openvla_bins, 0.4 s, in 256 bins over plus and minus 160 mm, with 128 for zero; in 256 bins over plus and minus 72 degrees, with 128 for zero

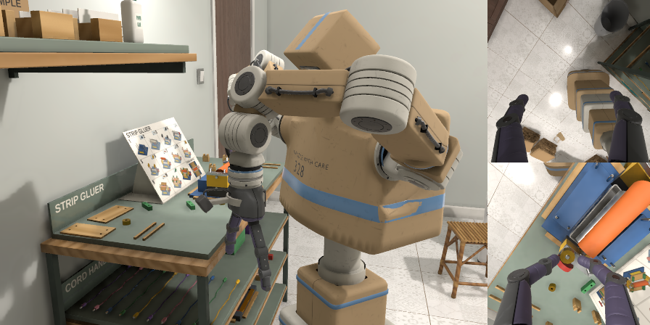R -18 -35 1791, 1 97 24, -94 9 -34, 28, tips 0 -23 146, 0 22 146. L 4 179 766, 1 97 24, -42 -21 88, 126, tips 0 75 146, 0 -74 147. Base. Camera 1354, -1 -97 -24

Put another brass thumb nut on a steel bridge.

113 123 68 129 140 131 62 128 127 128 128 130 128 128 128 127 128 128 128 255 128 128 128 128 128 128 128 128 128
